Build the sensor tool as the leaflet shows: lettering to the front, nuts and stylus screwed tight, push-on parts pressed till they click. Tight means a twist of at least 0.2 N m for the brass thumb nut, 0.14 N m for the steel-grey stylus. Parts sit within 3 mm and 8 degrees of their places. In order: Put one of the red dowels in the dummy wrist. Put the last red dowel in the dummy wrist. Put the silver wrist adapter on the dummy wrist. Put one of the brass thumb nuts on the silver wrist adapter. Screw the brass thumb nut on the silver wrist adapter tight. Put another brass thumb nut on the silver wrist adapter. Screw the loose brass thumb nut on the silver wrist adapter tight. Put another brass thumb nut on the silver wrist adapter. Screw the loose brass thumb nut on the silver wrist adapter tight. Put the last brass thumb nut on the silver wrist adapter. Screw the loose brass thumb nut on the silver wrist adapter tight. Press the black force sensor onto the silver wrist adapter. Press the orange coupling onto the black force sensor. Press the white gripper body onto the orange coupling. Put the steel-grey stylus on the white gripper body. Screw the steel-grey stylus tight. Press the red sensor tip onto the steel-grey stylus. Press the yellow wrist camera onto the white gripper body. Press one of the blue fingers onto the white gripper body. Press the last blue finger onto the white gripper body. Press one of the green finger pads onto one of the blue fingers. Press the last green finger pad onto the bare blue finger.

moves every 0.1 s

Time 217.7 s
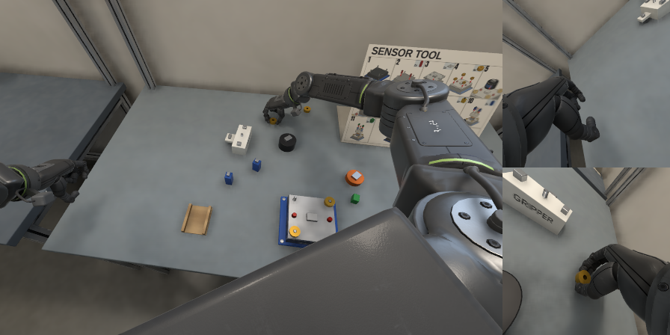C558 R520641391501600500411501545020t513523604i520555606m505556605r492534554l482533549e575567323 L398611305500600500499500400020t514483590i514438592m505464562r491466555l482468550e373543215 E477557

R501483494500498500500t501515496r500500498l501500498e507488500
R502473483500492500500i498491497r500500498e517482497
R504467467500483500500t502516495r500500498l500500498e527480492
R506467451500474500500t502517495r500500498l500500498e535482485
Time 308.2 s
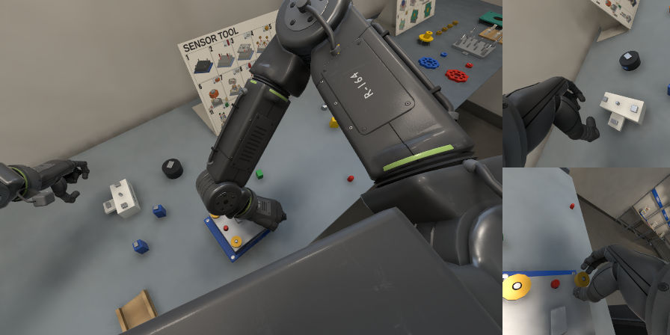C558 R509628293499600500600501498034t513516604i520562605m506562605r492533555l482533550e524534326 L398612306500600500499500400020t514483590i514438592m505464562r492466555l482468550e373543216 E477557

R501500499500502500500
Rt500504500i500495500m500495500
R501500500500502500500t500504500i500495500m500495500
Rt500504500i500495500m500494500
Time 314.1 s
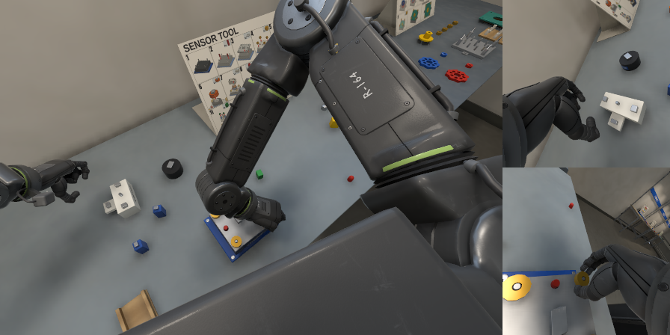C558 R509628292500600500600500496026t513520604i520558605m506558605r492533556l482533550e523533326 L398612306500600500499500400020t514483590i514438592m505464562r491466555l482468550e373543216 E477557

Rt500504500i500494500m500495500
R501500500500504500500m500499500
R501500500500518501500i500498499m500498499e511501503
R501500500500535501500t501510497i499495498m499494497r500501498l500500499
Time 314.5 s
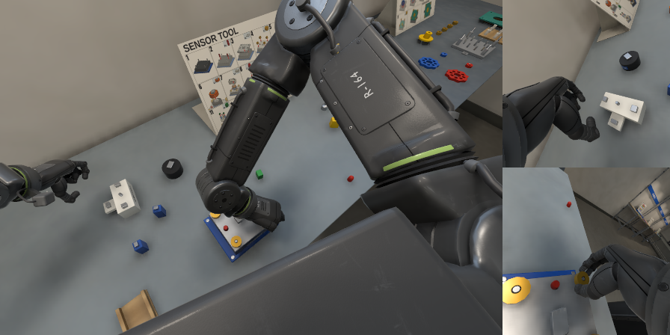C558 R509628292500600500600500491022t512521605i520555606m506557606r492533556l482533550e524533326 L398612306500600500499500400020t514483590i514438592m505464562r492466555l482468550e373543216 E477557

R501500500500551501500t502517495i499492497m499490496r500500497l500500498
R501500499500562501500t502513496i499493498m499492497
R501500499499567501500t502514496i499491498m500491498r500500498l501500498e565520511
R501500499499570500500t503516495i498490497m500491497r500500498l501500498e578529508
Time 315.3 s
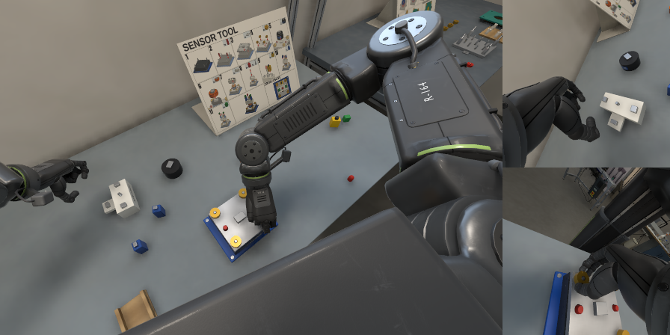C558 R509628292500600500511500401019t513523604i520555605m505555605r492533551l483533546e564546329 L398611305500600500499500400020t514483590i514438592m505464562r492466555l482468550e373543215 E477557

R501500500500570501500t501517495i498490497m500491497r499500498l500501498
R501500500499568501500t502520493i498489496m500490496e567515469
R501500500499563501500r500501498
R500500500499556501500l500501499e548514470
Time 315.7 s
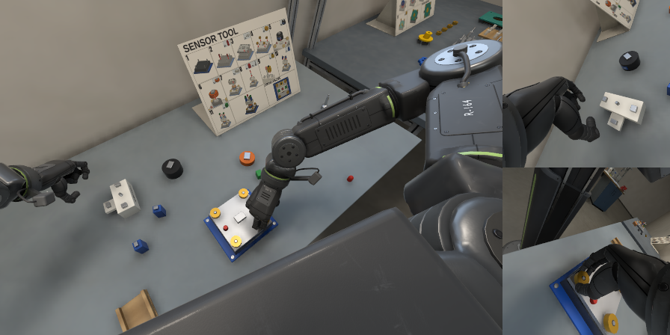C557 R509629293500600501441501419019t513524604i520555605m506556605r492534549l482534544e585551321 L398612306500600500499500400020t514483590i514438592m505464562r492466555l482468550e373543216 E477557

R500499500500549501500t502519494
R500499500500541501500
R500499500500528501500
Rt502518494r500501499l500501500
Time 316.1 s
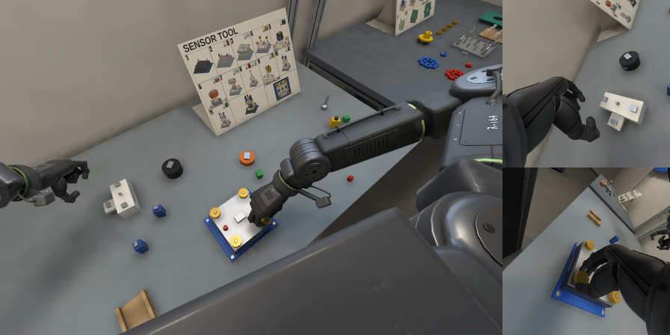C557 R509629293500600500410500456019t513524604i520555605m506556605r492534548l482534543e596555314 L398612306500600500499500400020t514483590i514438592m505464562r492466555l482468550e373543216 E477557

hold
hold
hold
hold
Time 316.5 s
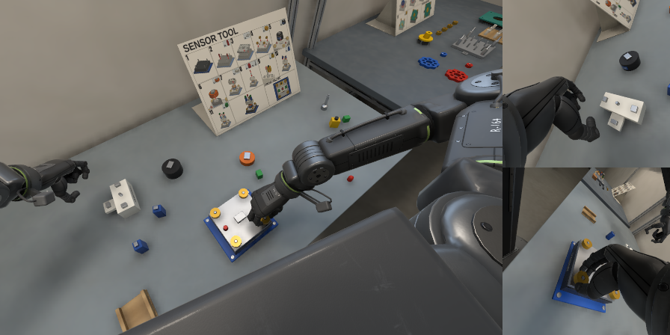C557 R509629293500600500408500461020t514524604i521555605m505556605r492536547l482535543e597555312 L398612306500600500499500400020t514483590i514438592m505464562r492466555l482468550e373543216 E477557

Rt501514496i499491498m499492497r500501500
Rt500505499i499497499m500497499
R500500500501498500500t500499500i500501500m500501500r500499500
R500500500501496500500t500499500r500499500
R500500499501484500500t500498500i500502500m500502500
R501500499501469500500t500498500i500502500m500502500
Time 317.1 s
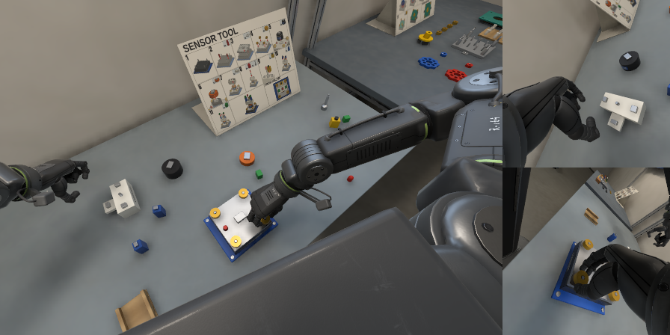C558 R509629293500600501411500454024t514521604i521558606m506558606r492535547l482535543e596555313 L398612306500600500499500400020t514483590i514438592m505464562r492466555l482468550e373543216 E477557

R501500499500453499500t500495500i500505500m500506500r500500501l500499501
R500500499500442499500t499495500i499505500
R500499499499435500500i499503500r500499505l500499502
R499498499499432500500m500501500r500499504l501498505
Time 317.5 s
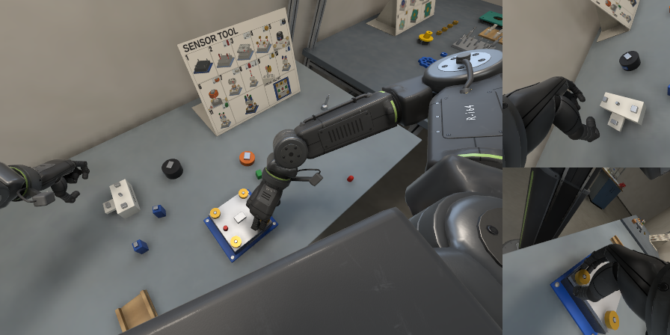C558 R509629293500600501454501411034t513517604i520563606m506563606r492534550l482534545e586553320 L398612306500600500499500400020t514483590i514438592m505464562r491466555l482468550e373543216 E477557

R499498498499431500500m500499500e441501527
R499498498500431500500r500500504l500500503
R499499499500431499500l500500501e431490522
R500499499500431499500l500500502e422477518
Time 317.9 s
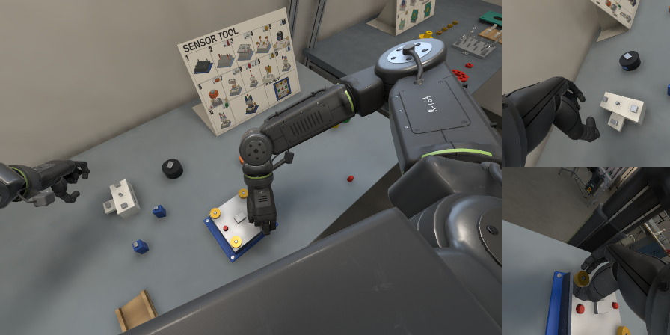C558 R509629292499600500526501403034t513516604i520563606m506562606r492534554l482533548e568554328 L398612305500600500499500400020t514483590i514438592m505464562r492466555l482468550e373543216 E477557

R500499499501431499500l500500501e415464512
R501499499501431499500r500500501l500500501e413456504
R501499500501431499500e412456494
R502499501501432498500e421464488
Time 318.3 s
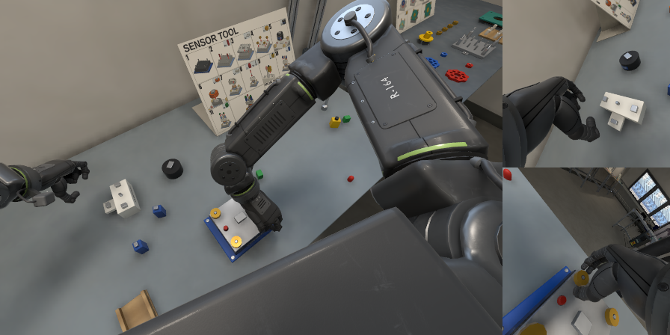C558 R509629292498600500584501447034t513516604i520563606m506562606r492534555l482533550e542542331 L398612305500600500499500400020t514483590i514438592m505464562r492466555l482468550e373543215 E477557

R502499501501440498500
R502499501501452499500e455486487
R502499500501469500500
R502500500501483500500
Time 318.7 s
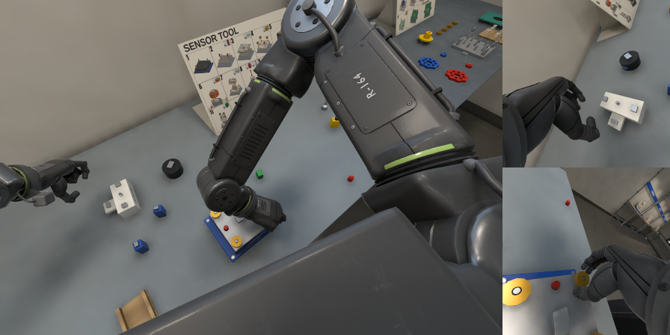C558 R509629292499600500600501494034t513516604i520563606m506562606r492534555l482533550e526535327 L398612306500600500499500400020t514483590i514438592m505464562r492466555l482468550e373543216 E477557

hold
hold
hold
hold
R500500499500503500500t500505500i500494500m500494500
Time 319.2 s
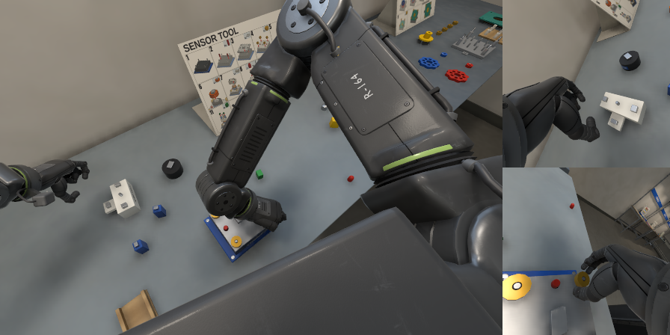C558 R509629293500600501600500498034t513516604i520563606m506562606r492534555l482533550e524535327 L398612306500600500499500400020t514483590i514438592m505464562r492466555l482468550e373543216 E477557

R500500499500505500500
R501500500500505500500i500494500m500494500
R501500500t500504500i500494500m500499500
R501500500500502500500t500504500i500494500
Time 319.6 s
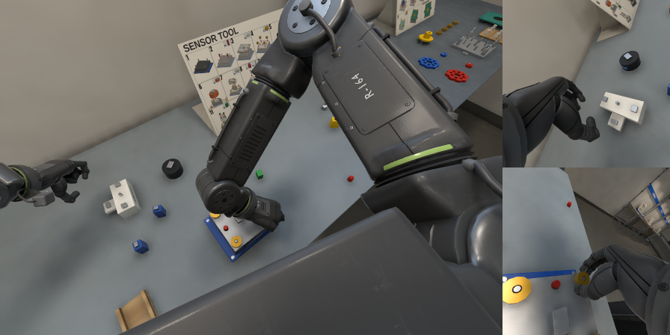C558 R509629293500600501600500493024t513521604i520556606m506558606r492534555l482533550e525535327 L398612306500600500499500400020t514483590i514438592m505464562r492466555l482468550e373543216 E477557

R501500499500505500500i500496500
R501500499500518500500t500504499i500496499m499495498
R501500499500534501500t501511497i499493497m499491497r500500498l500500499
R501500500500550501500t502519494i498489496m499488496l501500498e538507509
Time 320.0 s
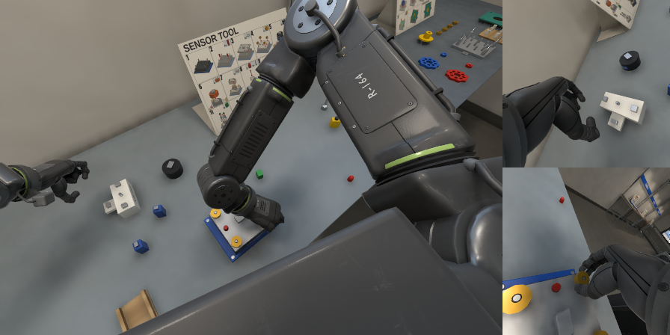C558 R509629292500600501598500478021t513523604i521555606m505557605r492534555l482533550e528536328 L398612306500600500499500400020t514483590i514438592m505464562r492466555l482468550e373543216 E477557

R501500500500561501500t502520493i498488496m500489496r500500497
R501499499499567501500i498488496m500489496l501501498
R500499499499569501500r500500498l500500498e574524505
R500499499499570501500r500500498l500500498e585535499
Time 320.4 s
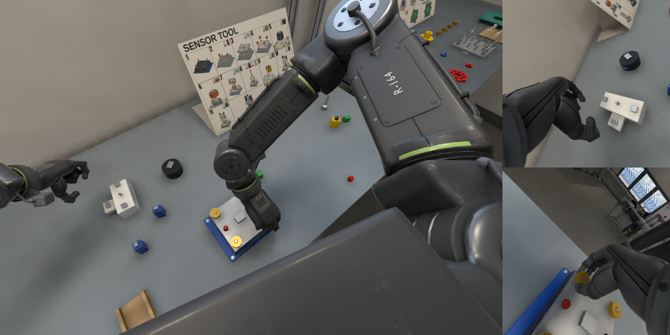C558 R509629292500600501562501422019t513524604i521554605m505556605r492534552l483534547e545539331 L398612305500600500499500400020t514483590i514438592m505464562r491466555l482468550e373543215 E477557

R501500500499570501500r500500498l500500498
R501500500500570500500e581526483
R501500500500570500500t501516495i497489497m500491497r500500498l500501498
R500499500500570500500t502518494i497488496m500489496r500500498e570516473
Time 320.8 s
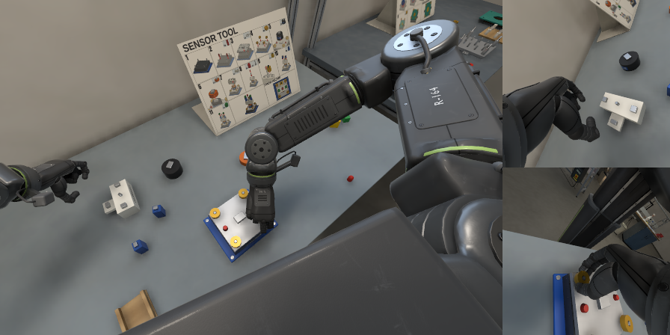C558 R509629292500600501491501400019t513524604i521554605m505556605r492534550l482534545e570548327 L398612305500600500499500400020t514483590i514438592m505464562r491466555l482468550e373543215 E477557

R500499500500568501500t502519494
R500499500499563502500i498487496r499501498l500501499e557514468
R500499500499555502500l500501499e548513470
R500499500500548502500
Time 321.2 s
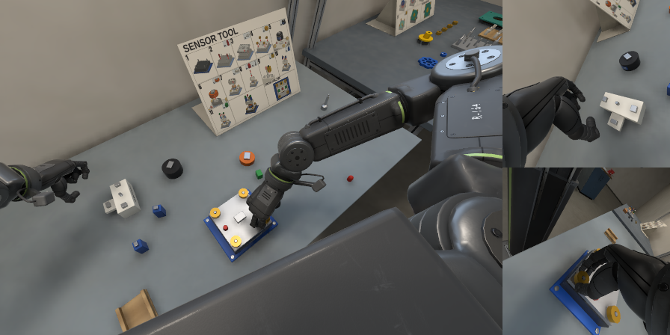C557 R509629293500600500429500430019t513524604i521554606m506556605r492534548l482535543e589552319 L398612306500600500499500400020t514483590i514438592m505464562r491466555l482468550e373543216 E477557

R500499500500540501500
R500499500500527501500
R500499500500515501500r500501499
hold
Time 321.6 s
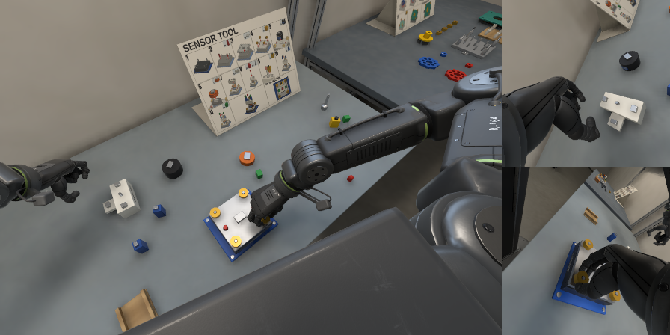C557 R509629293500600500409500459019t513523604i521554606m506556605r491535547l482535543e596555313 L398612306500600500499500400020t514483590i514438592m505464562r492466555l482468550e373543216 E477557

hold
hold
hold
Rt502515495i497490497m499492497r500501500
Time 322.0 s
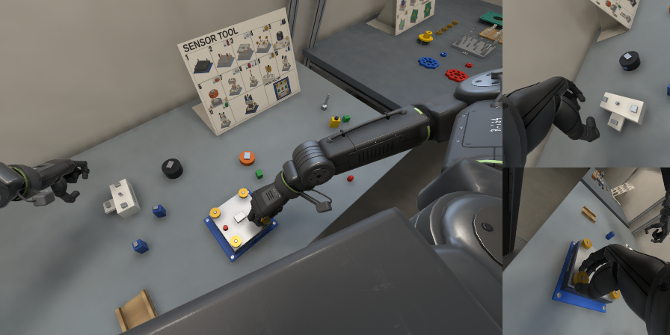C557 R509629293499600500408499461019t513523604i521554606m506555605r491535547l482535543e597555313 L398612306500600500499500400020t514483590i514438592m505464562r492466555l482468550e373543216 E477557

R500500500501498500500t500505499i499497499m500497499
Rt500499500i500501500m500501500r500499500
R501500500501495500500t499499500r500499500
R501500500501484500500t499498500i500502500m500502500
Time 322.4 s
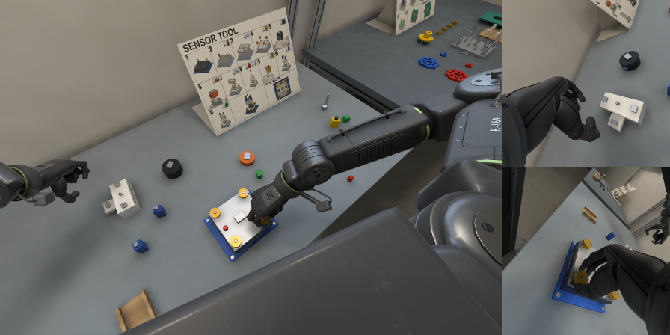C558 R509629293499600500408499460023t514522604i522556606m506557606r492535547l482535543e596555313 L398612306500600500499500400020t514483590i514438592m505464562r492466555l482468550e373543216 E477557

R501500499501469499500t499498500i500502500m500502500
R501500499501453499500t500495500i500507500m500506500r500500501l500499501
R500500499500442499500t500496500i499506499m500506499l500500502
R500499499499436500500r500499505l500498504
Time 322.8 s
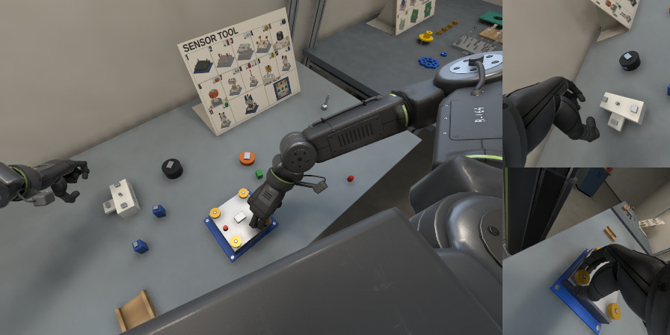C558 R509629293500600502432501427031t513518604i521562606m506562606r492535548l482535544e589553318 L398612306500600500499500400020t514483590i514438592m505464562r491466555l482468550e373543216 E477557

R499498499499433500500t499498500i499501499m500501499r500499504l500499502
R499498498499431500500i499499500m500499500l501498503e439501527
R499498498500431499500r500501503l501499503
R500499499500431499500r500500504e430492521
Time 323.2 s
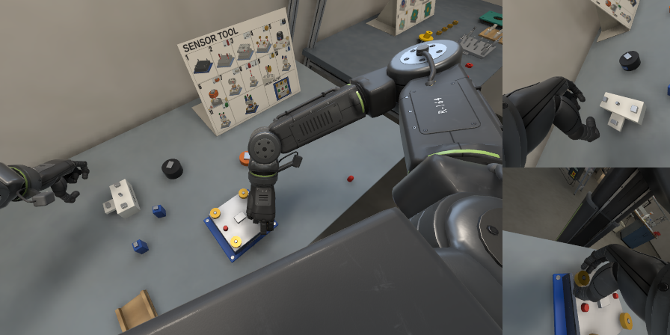C558 R509629292499600501498501400034t513516604i520563605m506563605r492534552l482533547e572553327 L398612306500600500499500400020t514483590i514438592m505464562r491466555l482468550e373543215 E477557

R500499499500431499500r500500503e424479518
R500499499500431499500l500500501e418467512
R500499499501431499500l500500501e413459504
R501499500502431499500e413454495
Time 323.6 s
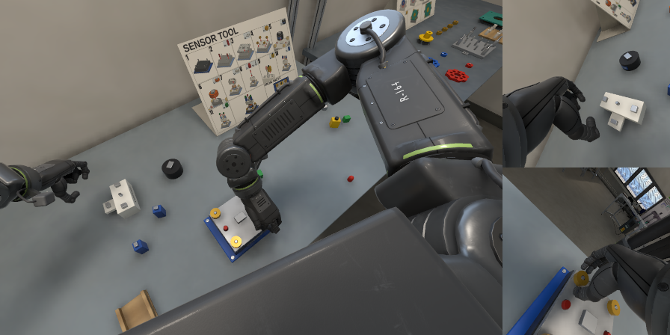C558 R509629292498600500573501431034t513516604i520562605m506562605r492534555l482532550e549546331 L398612305500600500499500400020t514483590i514438592m505464562r491466555l482468550e373543215 E477557

R502499501502433499500e419461487
R502500501501441499500
R502499501501452499500e455485487
R502499500501468499500
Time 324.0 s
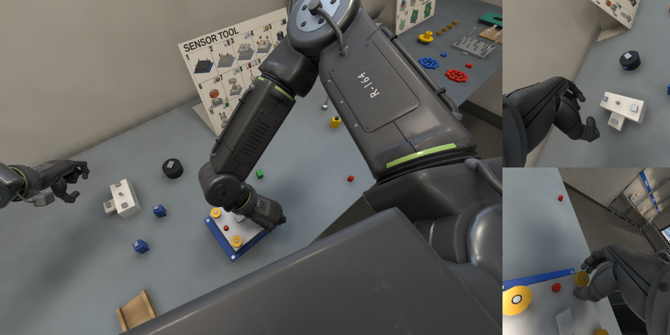C558 R509629293499600500599501487034t513516604i520562605m506562605r492534555l482532550e528536328 L398612306500600500499500400020t514483590i514438592m505464562r492466555l482468550e374543216 E477557

hold
hold
R501500500
hold
hold
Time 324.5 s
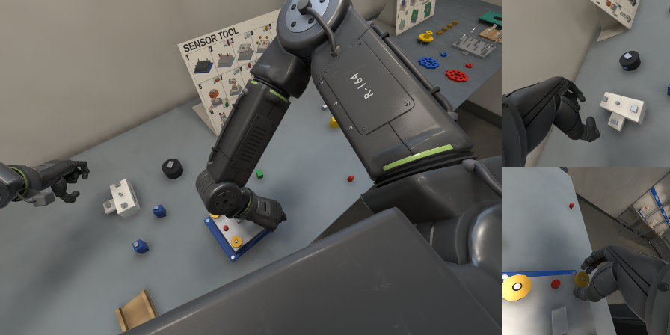C558 R509629293500600501600500497034t513516604i520562605m506562605r492534555l482532550e524535326 L398612306500600500499500400020t514483590i514438592m505464562r492466555l482468550e373543216 E477557

R501500499500502500500t500505500i500495500m500495500
R501500499500503500500
R501500499500503500500i500495500
R501500500500503500500t500504500i500495500m500495500
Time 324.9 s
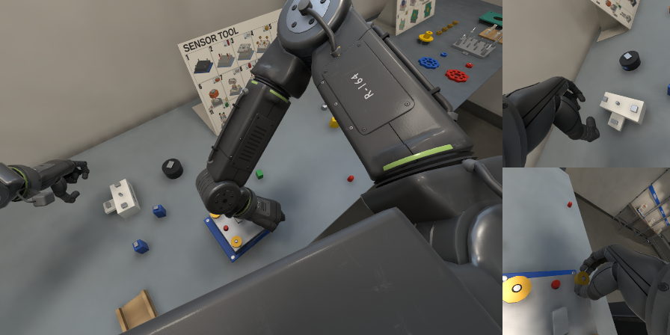C558 R509629292500600501600500494024t513521604i520557605m506558605r492534555l482532550e524535327 L398612306500600500499500400020t514483590i514438592m505464562r492466555l482468550e373543216 E477557

Rt500504500i500495500
R501500500500504500500t500504500i500495500m499500500
R501500499500517500500t500504499i500498499m499498499
R501500499500533501500t501512496i499495498m499494497r500500499l500501499e524504507
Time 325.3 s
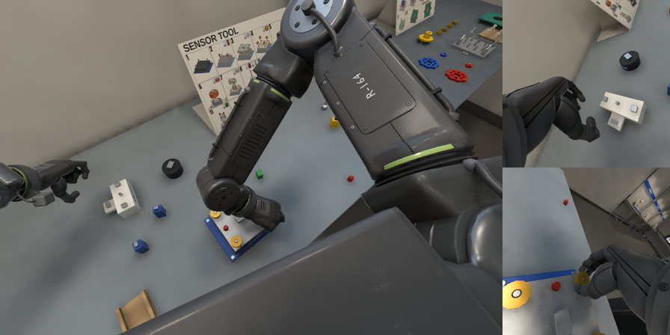C558 R509629293500600501599500485022t512522605i520555606m505557605r492534555l482533550e525535327 L398612306500600500499500400020t514483590i514438592m505464562r491466555l482468550e373543216 E477557

R501500500500549501500t502518494i498492497m500490496r500500497l501500498
R502500500500559501500t502514496i498493498m500492498e546506509
R502500499499565501500t502512497l501500498e560511509
R501499499499567501500t503514496i499491498m500492498r500500498l500500498e572522506
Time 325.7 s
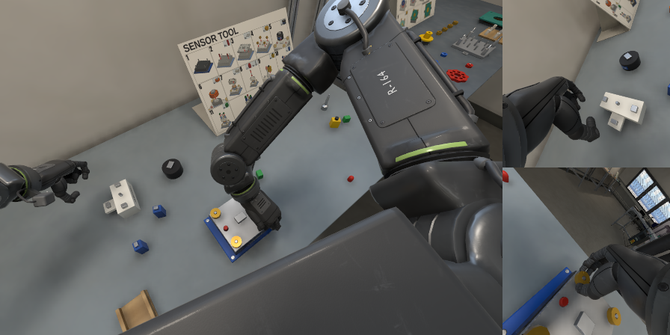C558 R509629292500600501571501430020t512523604i520555605m505556605r492534552l483533548e538537330 L398612305500600500499500400020t514483590i514438592m505464562r491466555l482468550e373543215 E477557

R501499499499568501500t503517495m500491497r500500498l500500498e583531501
R501500500499568501500t502518494i499490497m500491496r500500498l500500498e584531494
R501500500500568500500t501519494r500500498l500500498e582530486 Le500500501
R501500500500568500500i498490496r500500498
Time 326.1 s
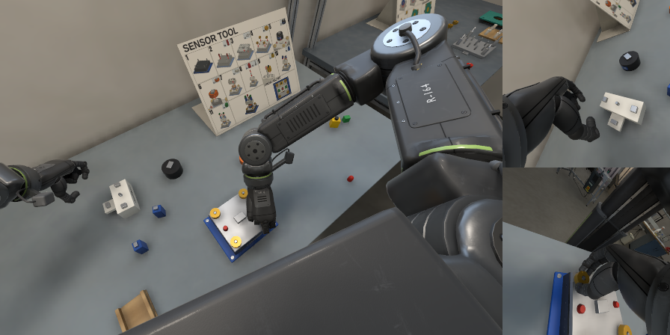C558 R509629292500600501505501400019t513524604i521555605m505556605r492534550l482533545e563546329 L398612305500600500499500400020t514483590i514438592m505464562r492466555l482468550e373542215 E477557

R501500500500568500500r500500498l500501498e572517475
R501500500499568501500
R500499500499563502500e558513469
R500499500499557502500t503518494r500501499l500501499e549512470
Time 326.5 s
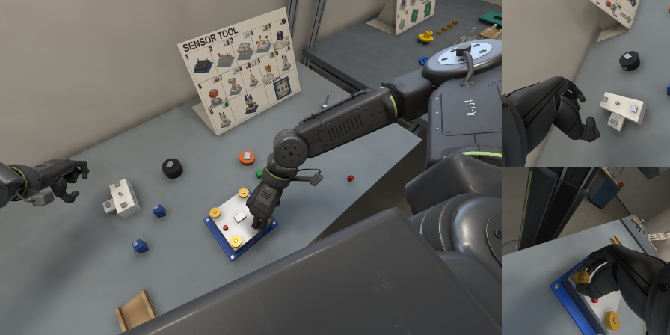C557 R509629293500600501438501421019t512524604i521555605m506556605r492534548l482534544e584551322 L398611306500600500499500400020t514483590i514438592m505464562r491466555l482468550e373542216 E477557

R500499500500549501500
R500499500500541501500
R500499499500527501500
R500499499500515501500i497488497r499501499
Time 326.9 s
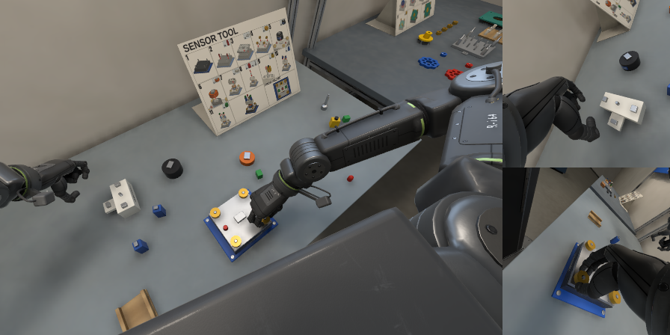C557 R509629293500600500412500452019t513524604i521555605m506556605r492534548l482535543e595554315 L398612306500600500499500400020t514483590i514438592m505464562r491466555l482468550e373542216 E477557

hold
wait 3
Rt501513496i498491498m500493498r500501500
R501500499t500505499i499497499m500498499
R501500499500498500500t500499500i500501500m500501500r500499500
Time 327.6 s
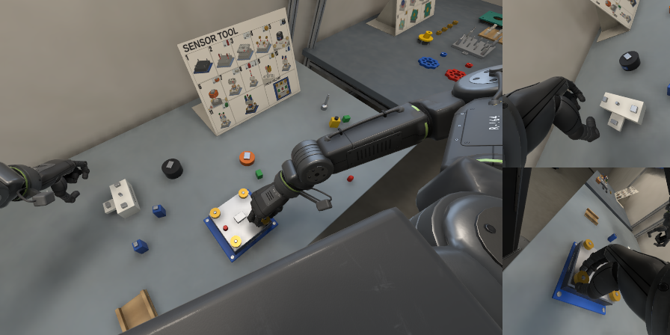C558 R509629292499600500410500457020t513524604i520556606m506557605r491536547l482535543e596554313 L398612306500600500499500400020t514483590i514438592m505464562r492466555l482468550e373542216 E477557

Rt500499500i500501500m500501500r500499500
R500498499t500498500i500502500m500502500
R500495499501498500500t500498500i500502500m500502500
Rt500494500i500506500m500506500r500500501l500500501
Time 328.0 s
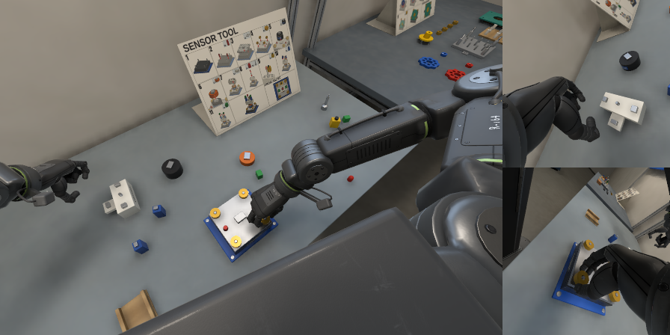C558 R509628292500600500411500455025t513521604i520558606m506559605r491535547l482535543e596554313 L398612306500600500499500400020t514483590i514438592m505464562r492466555l482468550e373542216 E477557

R501496499t500494500l501498502
Rm500503500r500499505l500499504
Rr500499504l500499503
hold
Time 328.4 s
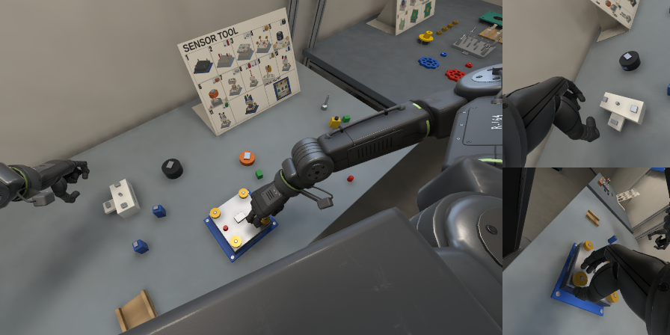C558 R509627292499600501411500454035t513516604i521563606m506564605r492534550l482533546e596554313 L398612306500600500499500400020t514483590i514438592m505464562r492466555l482468550e373542216 E477557

Rr500501503l500500501
Rr500501503l500500501
hold
Rl501500501
R500499499r500499501l501500501
Rl501500501
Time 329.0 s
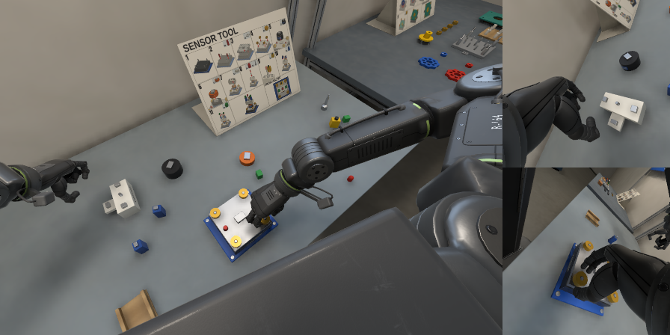C558 R509627292500600501411500454035t513516604i521564606m506563605r492534555l482533548e596554313 L398612306500600500499500400020t514483590i514438592m505464562r492466555l482468550e373542216 E477557

Rl500500501
R500500499l500500502
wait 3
Rt500499500i499501500
Rt500493501i499508501m500504501r500499504l500499501
Rt500484501i498516501m499513501r499501521l501497511
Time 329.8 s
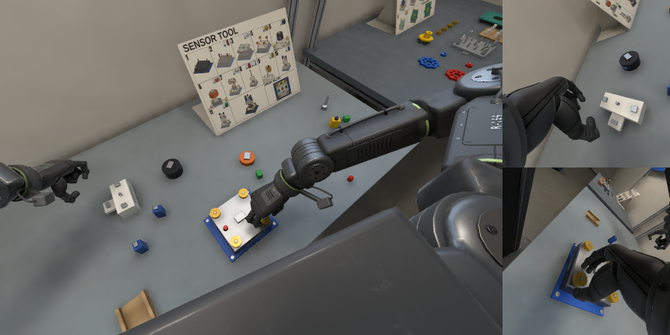C558 R509627292500600501411500454042t513512605i520568606m506565606r492533557l482533551e596554313 L398612306500600500499500400020t514483590i514438592m505464562r492466555l482468550e373542216 E477557

Rt500478500i498522499m498521501r497522542l499508532
Rt500480498i498516498m498521499r498549543l495535539
Ri499510498m499515499r499551527l493555525
Ri500504499r500539507l495545507
